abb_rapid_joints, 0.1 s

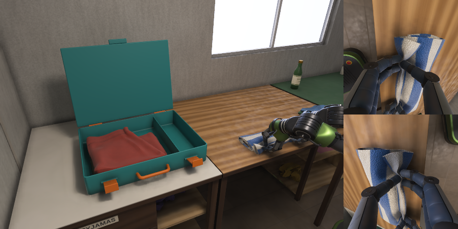R joints -57 17 89 -58 -85 -112, 489 144 28, 35 -11 -93, -89 28 -37, 0, tips 0 -8 142, 12 8 144, -12 8 144. L joints 22 -5 116 39 -63 138, 539 303 28, 35 -11 -93, 88 -28 37, 0, tips 0 7 142, 12 -7 144, -12 -7 144. Torso joints 555. Base. Camera 183 1156 620, 67 -58 -46, -65 -76 -1
T_ROB_R: MoveAbsJ [-56.9,17.4,88.9,-58.4,-84.6,-111.7], vmax, fine, tool0;
T_ROB_R: g_MoveTo 0.0;
T_ROB_R: Set_thumb [0.0,-7.9,142.3];
T_ROB_R: Set_index [11.5,7.7,144.1];
T_ROB_R: Set_middle [-11.5,7.7,144.4];
T_ROB_L: MoveAbsJ [21.8,-4.5,116.1,39.1,-62.6,138.2], vmax, fine, tool0;
T_ROB_L: g_MoveTo 0.0;
T_ROB_L: Set_thumb [0.0,7.2,142.4];
T_ROB_L: Set_index [11.5,-6.7,144.3];
T_ROB_L: Set_middle [-11.5,-7.1,144.4];
Set_torso [554.5];
Set_base [0.0,0.0,0.0];

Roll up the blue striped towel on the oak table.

T_ROB_R: MoveAbsJ [-56.6,17.4,88.9,-58.4,-84.4,-111.8], vmax, fine, tool0;
T_ROB_R: Set_thumb [0.0,8.3,133.8];
T_ROB_R: Set_index [11.5,-4.2,138.7];
T_ROB_R: Set_middle [-11.5,-5.7,138.2];
T_ROB_L: MoveAbsJ [21.5,-4.3,115.8,39.0,-62.4,138.3], vmax, fine, tool0;
T_ROB_L: Set_thumb [0.0,-9.8,133.3];
T_ROB_L: Set_index [11.5,5.6,139.0];
T_ROB_L: Set_middle [-11.5,6.4,138.2];
